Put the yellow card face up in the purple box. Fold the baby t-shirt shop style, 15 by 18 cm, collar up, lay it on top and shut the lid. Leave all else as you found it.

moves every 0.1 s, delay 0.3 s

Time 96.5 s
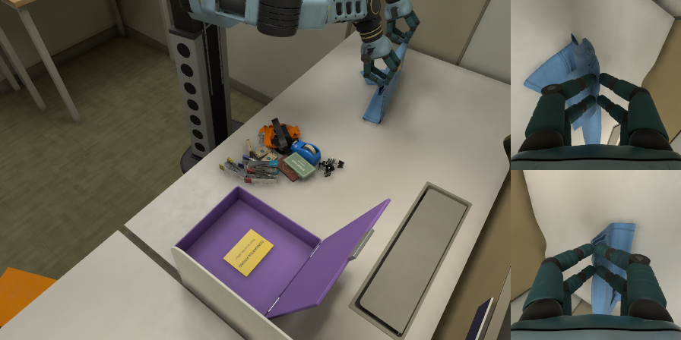C550 R598666475543587476424550543000t518490628i519506627m481507627r481492628e513600445 L628666531543587475576450458000t519510629i519493627m481493628r481508629e581596614

R496509501 L497511501
R496510501 L497512501
R494510503 L494512502
R491510504 L491511504
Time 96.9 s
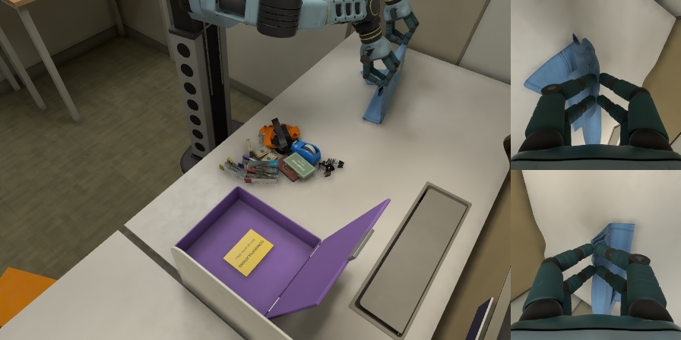C550 R597668475543587476424550543000t518490628i519506627m481507627r481492628e513600445 L628667531543587475576450458000t519510629i519493627m481493628r481508629e581596614

R489511505 L489510505500500499500
R488511505500500499500 L489510506
R488510505 L488510506
R488510506 L489510506
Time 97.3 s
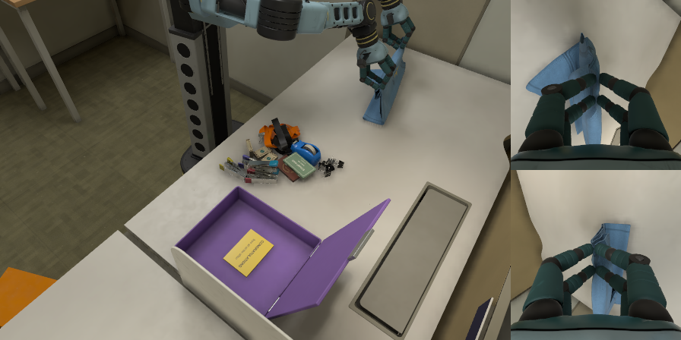C550 R596671476543587476424550543000t518490628i519506627m481507627r481492628e513602445 L626672532543587475576450458000t519510629i519493627m481493628r481508629e581598614

R489510506499500500500 L489510505499500499500
R489511506 L489510505
R488511506499500499500 L488511506
R488511506 L487511506e499502503
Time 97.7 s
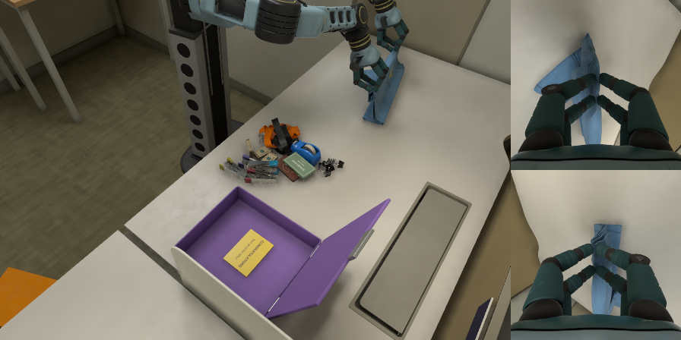C550 R592675478544586476425550543000t518490628i519506627m481507627r481492628e512603444 L622675534544586475575450458000t519510629i519493627m481493628r481509629e581600616

R488511505 L487511506
R488511506 L487511506
R488512506e502504501 L488511506500500499500
R488512506e502502501 L488512507
